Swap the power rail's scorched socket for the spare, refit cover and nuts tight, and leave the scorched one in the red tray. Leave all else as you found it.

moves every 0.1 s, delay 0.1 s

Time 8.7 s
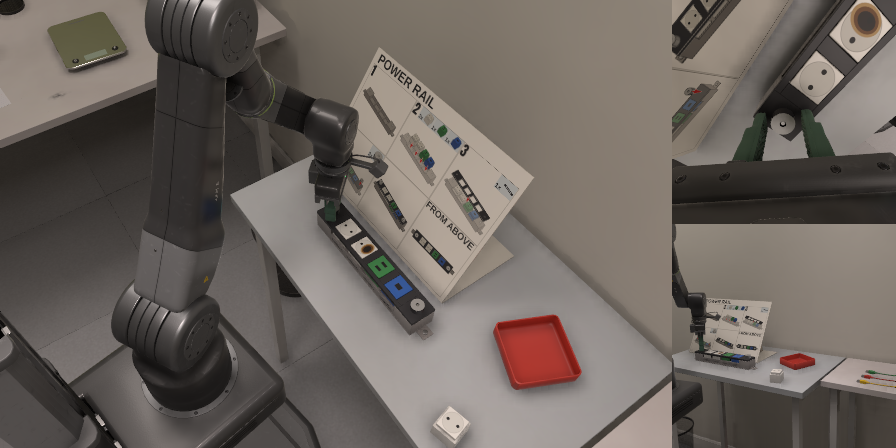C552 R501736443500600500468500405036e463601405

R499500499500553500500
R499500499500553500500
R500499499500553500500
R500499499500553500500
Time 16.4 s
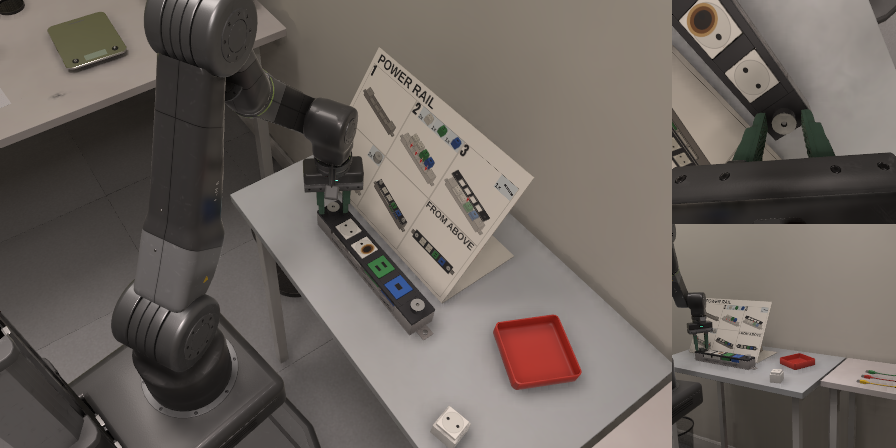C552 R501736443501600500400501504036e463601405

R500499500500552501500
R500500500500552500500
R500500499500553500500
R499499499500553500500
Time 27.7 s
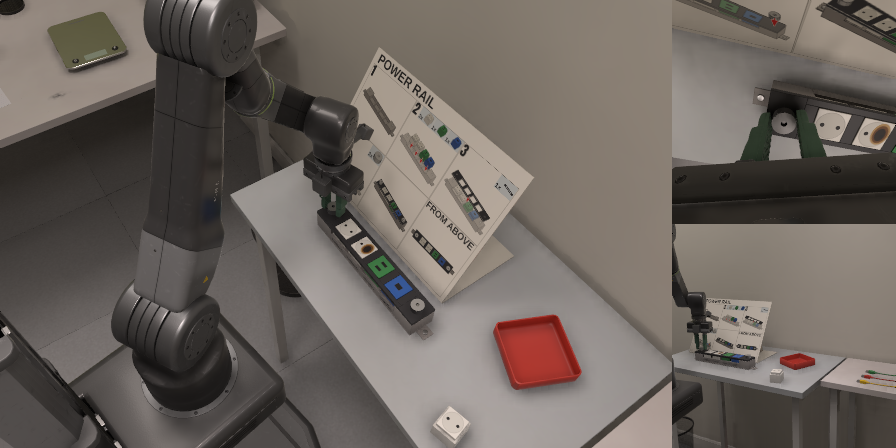C552 R501735444500600500579500439035e463601405

hold
hold
R499500500
hold
hold
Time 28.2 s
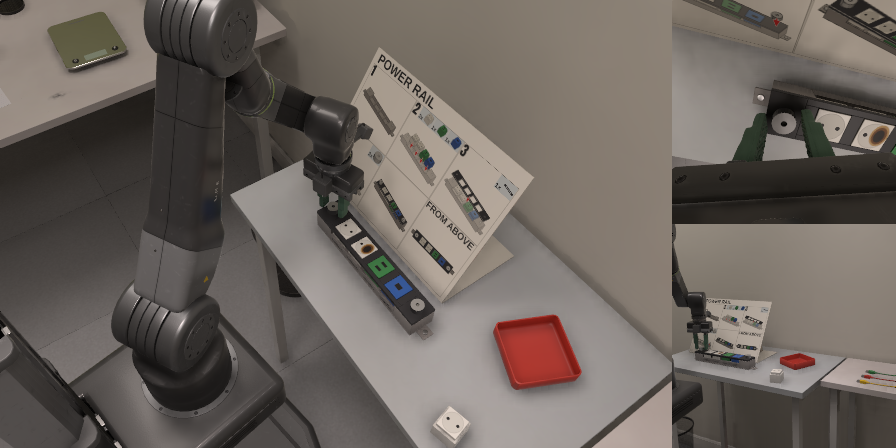C552 R501735444500600500580500440036e463601405

hold
R500499499501507500500
R500499499501517500500
R500499499500533500500
R500500499500546500500
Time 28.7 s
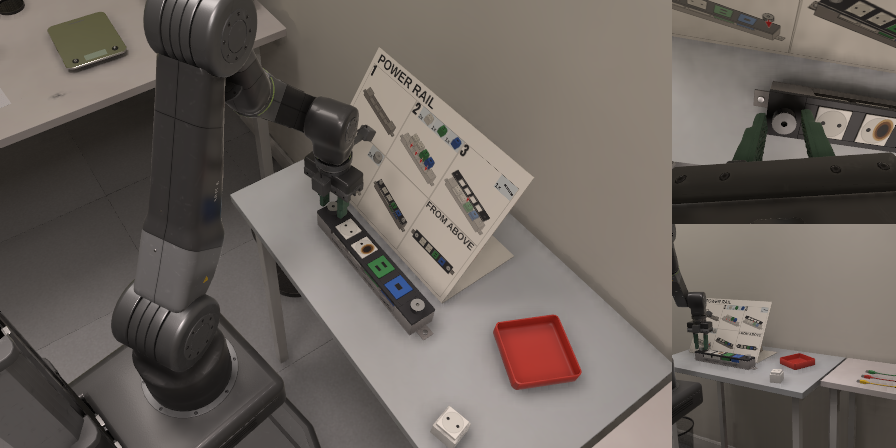C552 R501735444500600501572500431036e463601405

R500500499500552500500
R499500499500553500500
R499499499500553500500
R500499499500553500500
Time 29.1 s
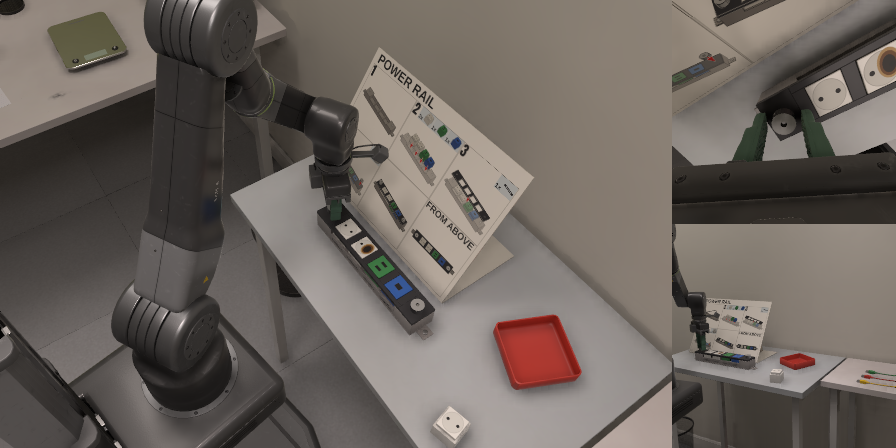C552 R501735444500600500507500400036e463601405

R500499499500553500500
R500500499500553500500
R499500499500552500500
R499499499500552500500
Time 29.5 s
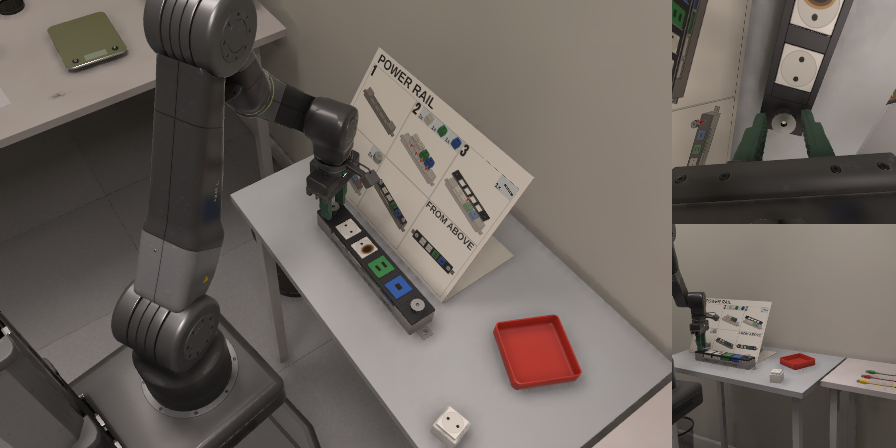C552 R501735444500600500434500425036e463601405

R500499500500553500500
R500499500501553500500
R500500499501553500500
R499500499500553500500
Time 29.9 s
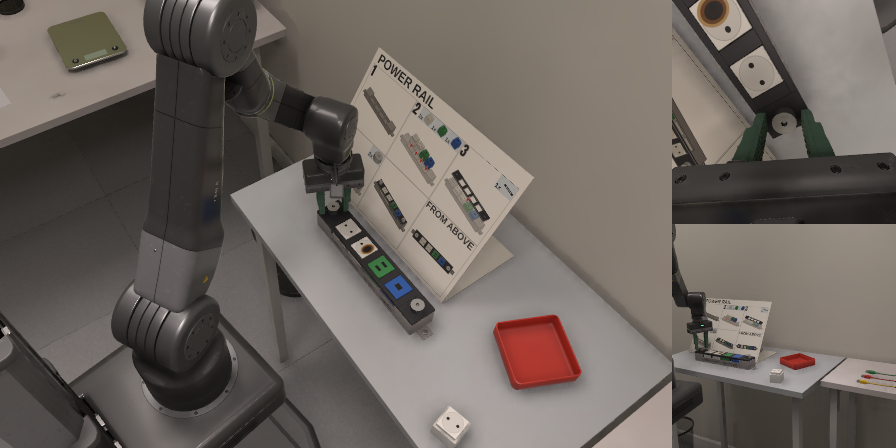C552 R501735444500600500400500494036e463601405

R500499499500553501500
R500499499500553501500
R500499499500553500500
R499500499500553500500
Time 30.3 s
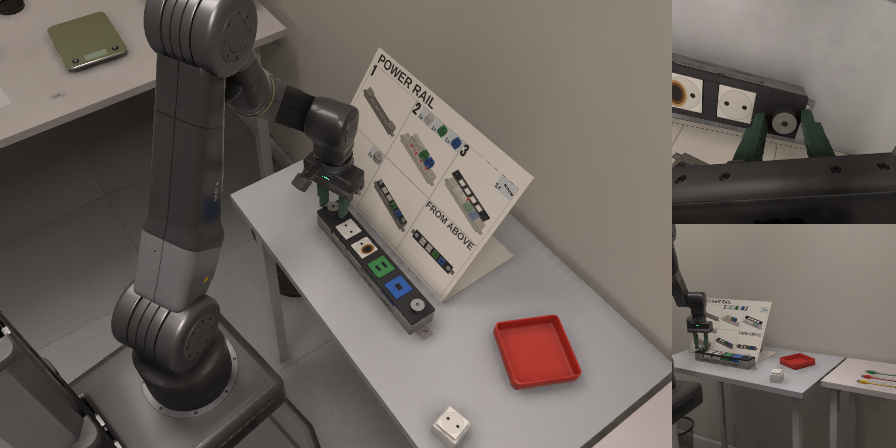C552 R501735444500600500426500567036e463601405

R499500499500553500500
R500499499500553500500
R500499500500553500500
R500499500501551500500
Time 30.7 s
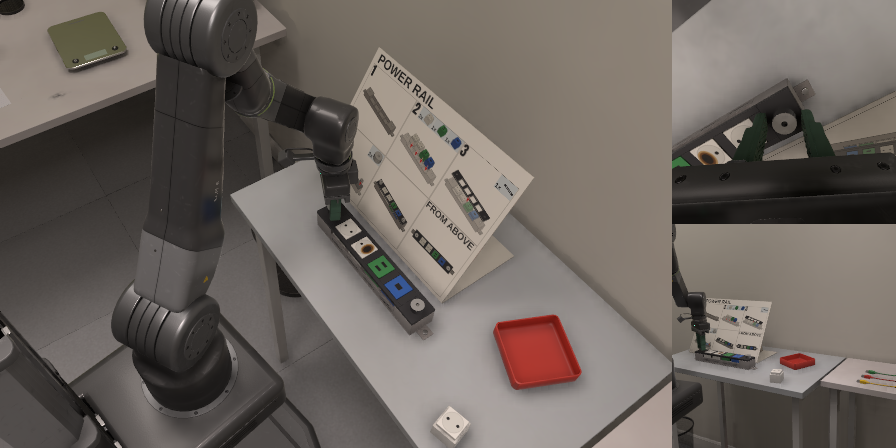C552 R501735443500600500495500600036e463601405

R499500499501542500500
R499500499500530500464
R500499499500517500500
R500499499500507500500
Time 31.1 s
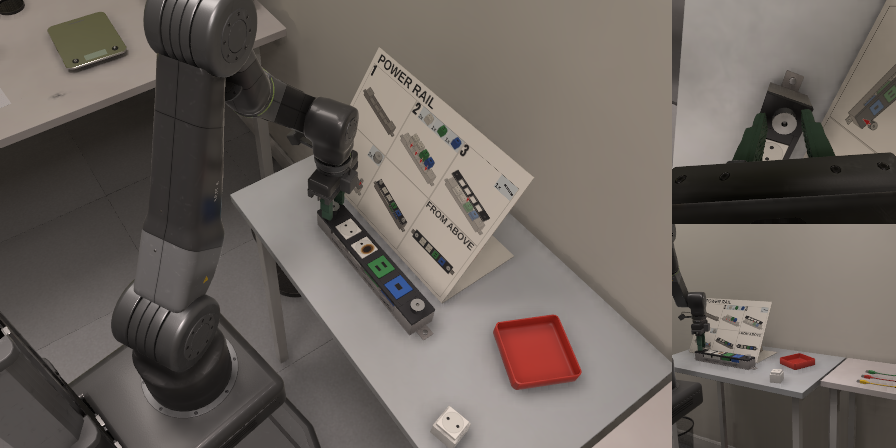C552 R501735444500600500555500584036e463601405

R500499499500502500500
R499499499500499500500
R499498499500492500500
R499497499500483500500
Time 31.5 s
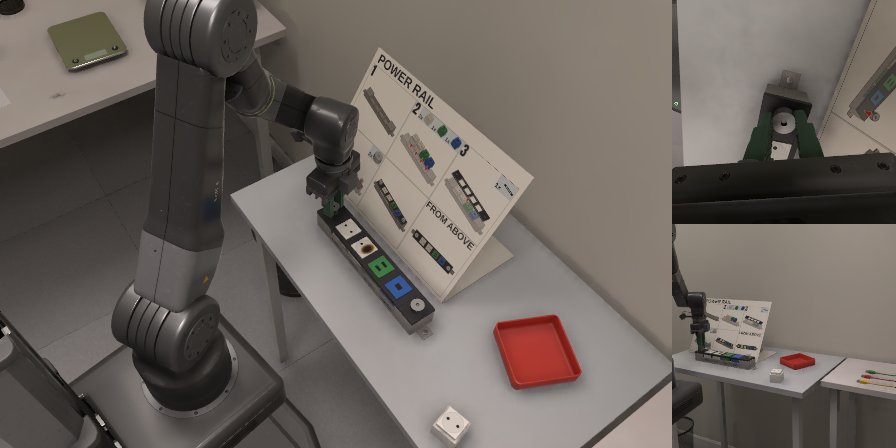C552 R501735444500600500560500580022e463601405

R499496499500468500500
R499496499500455500500
R499496499500449500500
R499496499500448500500
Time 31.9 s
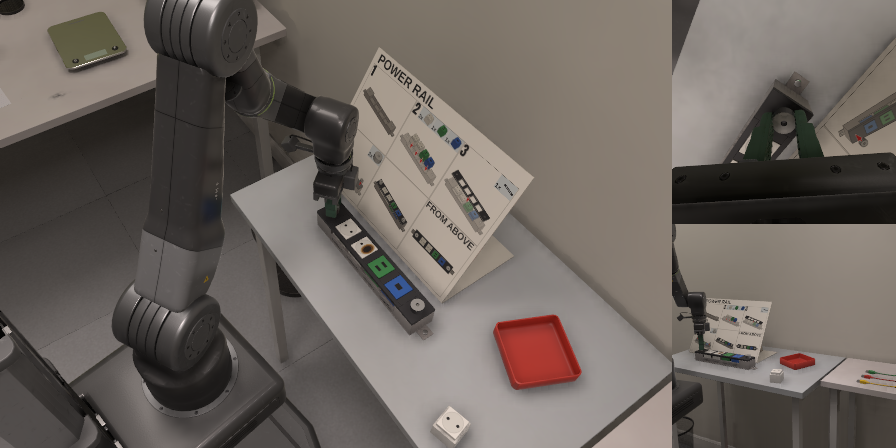C552 R501735444500600500519500598022e463601405

R499496499500447500500
R499496499500447500500
R499496499500448500500
R499496499500448500500
